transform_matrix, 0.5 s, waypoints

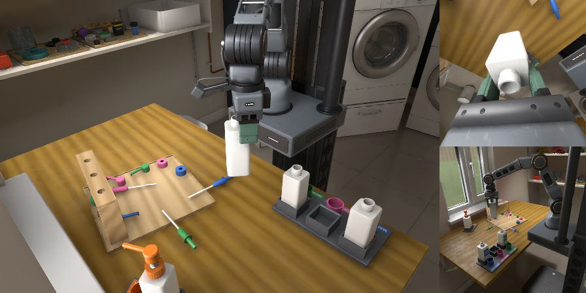R 440 267 299, 0 0 -100, -60 -80 0, 52. Base. Camera 849 693 647, -51 -66 -55, -77 64 -5
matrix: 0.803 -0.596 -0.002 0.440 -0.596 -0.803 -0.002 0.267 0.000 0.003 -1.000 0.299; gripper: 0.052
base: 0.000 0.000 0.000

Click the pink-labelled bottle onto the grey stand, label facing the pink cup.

matrix: 0.333 -0.943 -0.003 0.350 -0.943 -0.333 0.007 0.376 -0.007 0.001 -1.000 0.277; gripper: 0.043
